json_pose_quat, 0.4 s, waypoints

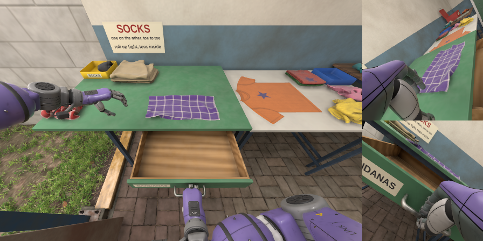R 272 -27 725, 32 -1 -95, 95 -1 32, 0, tips 15 43 123, 19 54 125, 5 54 124, -13 58 122. L 582 284 912, 24 -29 -93, -59 72 -37, 52, tips 15 -14 125, 21 -80 125, 4 -80 126, -13 -81 121. Base. Head 0 48. Camera 175 0 1285, 67 0 -74, 0 -100 0
{"right": {"position": [0.272, -0.027, 0.725], "rotation": [0.118, 0.700, 0.695, 0.115], "gripper": 0.000, "thumb": [0.015, 0.043, 0.123], "index": [0.019, 0.054, 0.125], "middle": [0.005, 0.054, 0.124], "ring": [-0.013, 0.058, 0.122]}, "left": {"position": [0.582, 0.284, 0.912], "rotation": [0.064, -0.330, 0.925, -0.180], "gripper": 0.052, "thumb": [0.015, -0.014, 0.125], "index": [0.021, -0.080, 0.125], "middle": [0.004, -0.080, 0.126], "ring": [-0.013, -0.081, 0.121]}, "base": [0.000, 0.000, 0.000], "head": [-0.001, 0.837]}

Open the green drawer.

{"right": {"position": [0.255, -0.026, 0.729], "rotation": [0.117, 0.700, 0.695, 0.115], "thumb": [0.019, 0.064, 0.113], "index": [0.020, 0.038, 0.117], "middle": [0.005, 0.046, 0.120], "ring": [-0.012, 0.054, 0.121]}, "left": {"position": [0.581, 0.284, 0.913], "rotation": [0.064, -0.330, 0.924, -0.180], "thumb": [0.015, -0.013, 0.125], "index": [0.021, -0.081, 0.125], "middle": [0.004, -0.079, 0.126]}, "head": [-0.001, 0.835]}
